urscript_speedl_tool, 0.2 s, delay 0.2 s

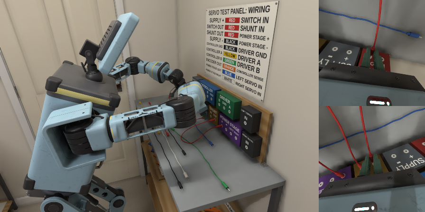R 212 525 980, 38 88 30, -26 -21 94, 11. L 163 520 1163, 43 90 10, -27 3 96, 11. Base. Camera 594, -3 41 91, 100 7 0

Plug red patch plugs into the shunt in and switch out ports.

speedl(in_tool([-0.022, 0.003, 0.016, 0.00, 0.00, 0.00]), a=5) # right
rq_move(255) # right
speedl(in_tool([-0.017, 0.001, 0.014, 0.00, 0.04, -0.01]), a=5) # left
rq_move(255) # left
set_base([0.000, 0.000, 0.00])
